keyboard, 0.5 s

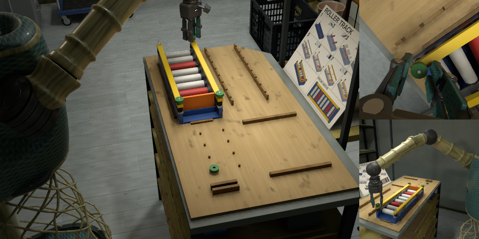R 7 869 1765, 0 100 0, -65 0 -76, 36. Base. Camera 989, -3 60 80, 100 5 0

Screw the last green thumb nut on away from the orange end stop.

> d2 r42 s21 q3 z4
